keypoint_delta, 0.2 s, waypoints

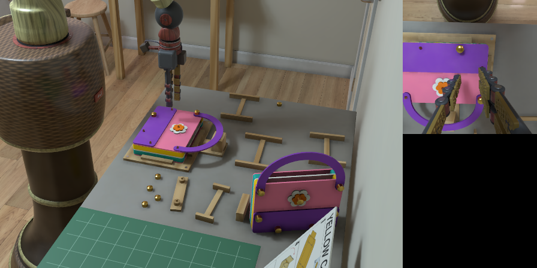R -94 849 1423, -1 100 0, 22 0 98, 34. Base. Camera 973, 0 57 82, 100 0 0

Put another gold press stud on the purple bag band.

R553503521504500500497500501 B500500500
